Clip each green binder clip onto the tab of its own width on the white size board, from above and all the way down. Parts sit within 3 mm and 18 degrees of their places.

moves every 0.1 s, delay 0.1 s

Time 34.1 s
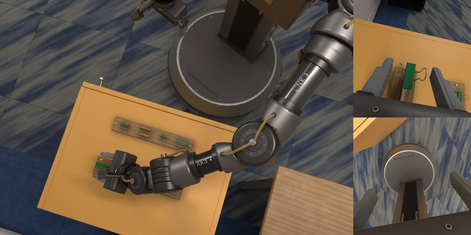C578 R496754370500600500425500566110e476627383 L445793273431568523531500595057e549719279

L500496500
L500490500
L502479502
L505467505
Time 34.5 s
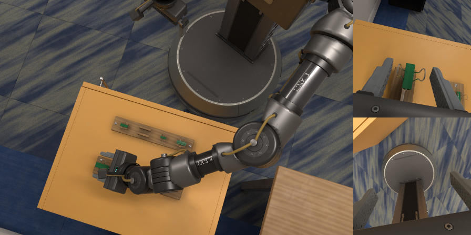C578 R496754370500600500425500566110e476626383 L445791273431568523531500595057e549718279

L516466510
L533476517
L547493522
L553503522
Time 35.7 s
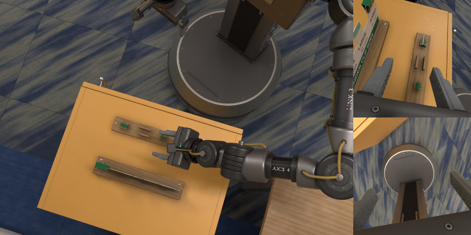C578 R496754370500600500425500566110e476627383 L491792290430568522530500595057e595717262

L531540510
L520541507
L510537503
L504532502
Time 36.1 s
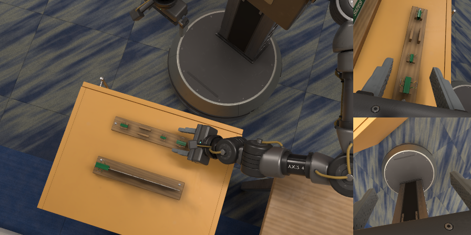C578 R496754370500600500425500566110e476626383 L504807293430568522530500595057e604726264

L501523501
L500516501
L500509500
hold
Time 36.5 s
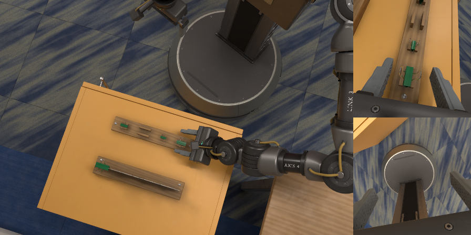C578 R496754370500600500425500566110e476626383 L505817294430568522530500595057e603732267

L500501500
hold
hold
L500500500500500500469
hold
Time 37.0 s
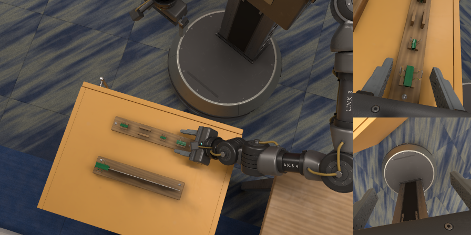C578 R496754370500600500425500566110e476627383 L505818294430568522530500595057e603733267

hold
hold
hold
L500500500
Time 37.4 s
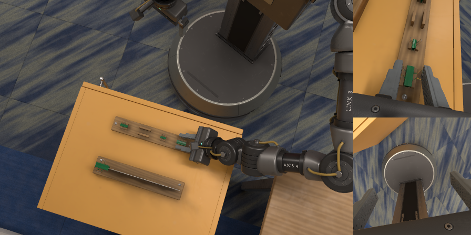C578 R496754370500600500425500566110e476627383 L505818294430568522530500595030e603733267

L500497500
L499492500500500500495
L497484499
L493475497
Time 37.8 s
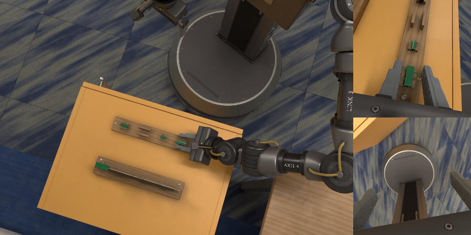C578 R496754370500600500425500566110e476627383 L505816294430568522530500595029e603732267

L485467494e492478492
L475463491
L464462487
L457464482
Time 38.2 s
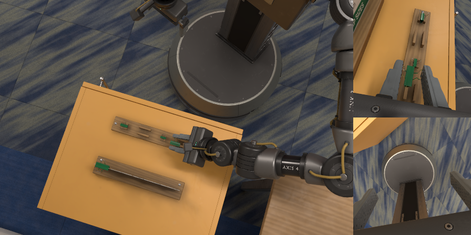C578 R496754370500600500425500566110e476627383 L498804291430568522530500595029e601725264

L453466478
L453470476
L453472473
L455476470
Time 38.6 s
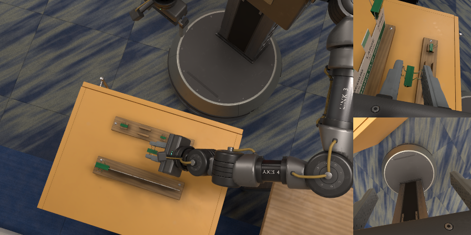C578 R496754370500600500425500566110e476627383 L481791283430568522530500595029e588718263

L459480468
L467486470
L478492474
L487496480
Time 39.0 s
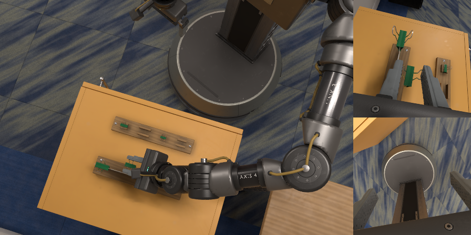C578 R496754370500600500425500566110e476626383 L466785272431568523531500595029e574713266

L494499488
hold
hold
L500500500
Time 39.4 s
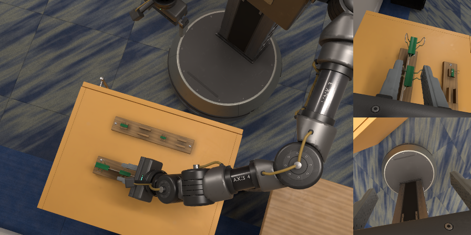C578 R496754370500600500425500566110e476627383 L463784268430568522530500595029e569713267

hold
L500500500500500500490
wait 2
L500500501500500500490
L500500501500500500490
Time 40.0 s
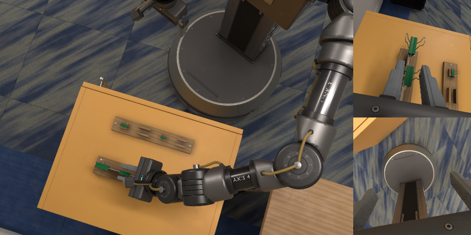C578 R496754370500600500425500566110e476627383 L463784268430568522530500595024e569713267

L500500500500500500490
hold
L500503500
L500507501
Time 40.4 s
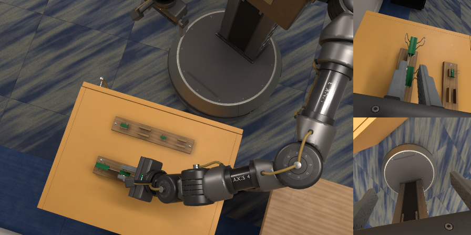C578 R496754370500600500425500566110e476627383 L463784268430568522530500595017e569713267

L501512501
L500514500
L500515500
L500515500
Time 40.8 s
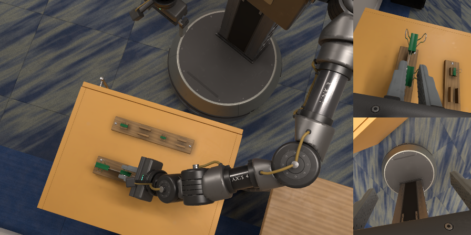C578 R496754370500600500425500566110e476627383 L463788268430568522530500595017e569715268

L501512500
L500508500
L500504500
hold
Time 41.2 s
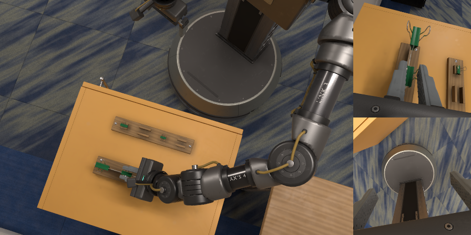C578 R496754370500600500425500566110e476627383 L464793268430568522530500595017e568718269

hold
hold
L500502500500500500531
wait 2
L500502500
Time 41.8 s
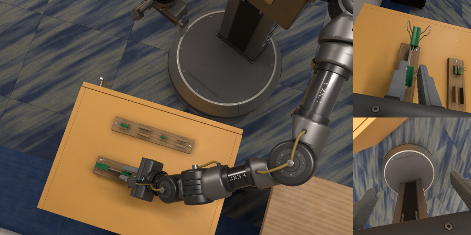C578 R496754370500600500425500566110e476627383 L464793268430568522530500595027e568719269

hold
hold
L500495501
L500489500
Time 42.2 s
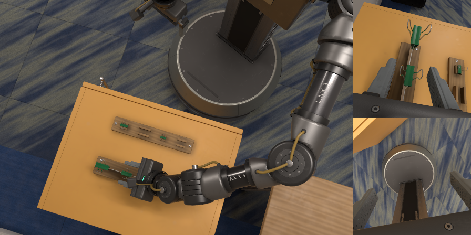C578 R496754370500600500425500566110e476627383 L464794268430568522530500595048e568719269

L500477503
L500466508
L500467522e508477493
L498481539
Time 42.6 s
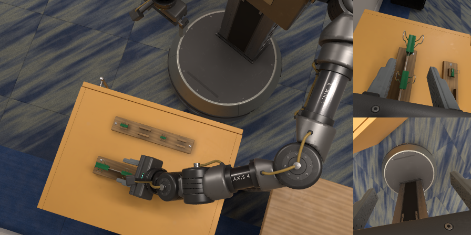C578 R496754370500600500425500566110e476627383 L463784270430568522530500595048e570714267

L496502553501500500500
L493517556
L492528553501500501500
L491534550
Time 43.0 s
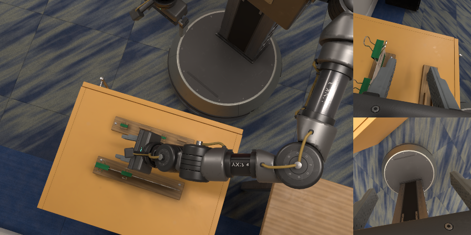C578 R496754370500600500425500566110e476627383 L462785289430568522530500595048e570713267

L492540544500500501500
L492545539
L493548528
L494546519
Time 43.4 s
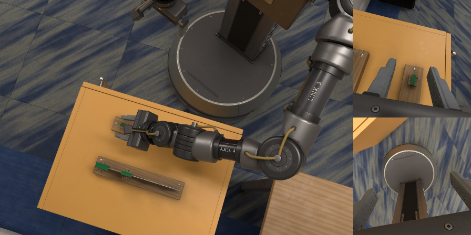C578 R496754370500600500425500566110e476626383 L459801305429567522530500595048e564725273

L496541510
L498534505500500501500
L499526501
L500517500
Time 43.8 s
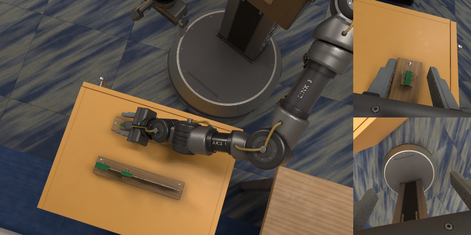C578 R496754370500600500425500566110e476626383 L458816309429567523530500595048e560737279

L500510500
hold
hold
hold
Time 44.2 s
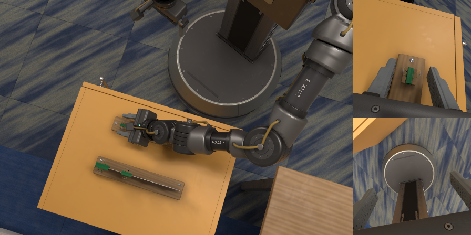C578 R496754370500600500425500566110e476626383 L457819309429566522530500595048e560740282

L500500500500500500472
hold
hold
hold
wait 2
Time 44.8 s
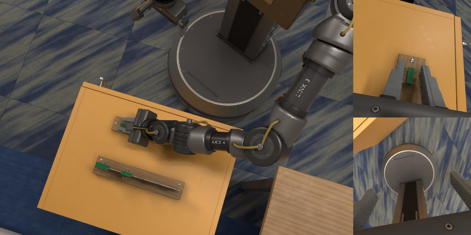C578 R496754370500600500425500566110e476626383 L457819309429566522530500595023e560740282

L500499500
L501495500500500500496
L501488499
L504478496
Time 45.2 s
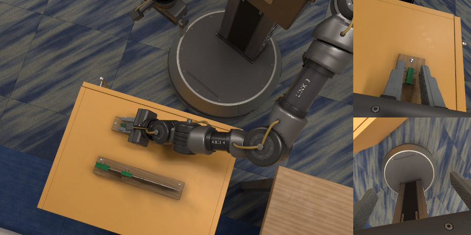C578 R496754370500600500425500566110e476626383 L458819309429566522530500595023e560740281

L507470491
L515465481
L522462472e525468475
L528463464
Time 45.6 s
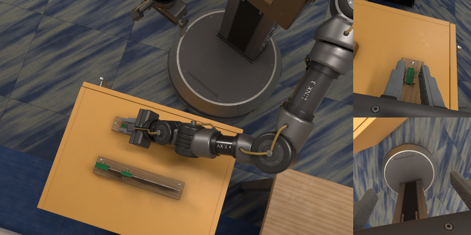C578 R496754370500600500425500566110e476626383 L460809305429566522530500595022e564733276

L530465459
L530469455
L529472452
L527475450
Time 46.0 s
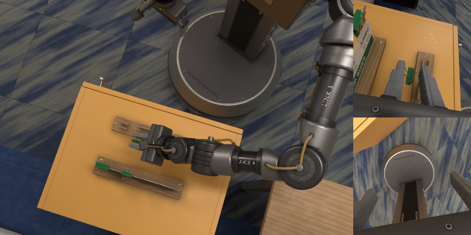C578 R496754370500600500425500566110e476627383 L471795290429566522530500595022e577721267

L524479450
L517483453
L510489460
L503495471
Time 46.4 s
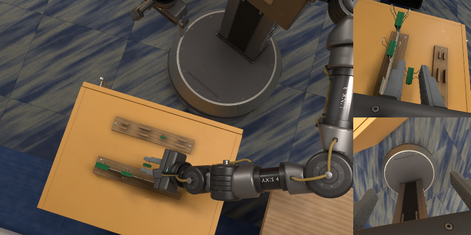C578 R496754370500600500425500566110e476627383 L480787271429566523530500595022e587714263

L499498480
L498500491
hold
hold
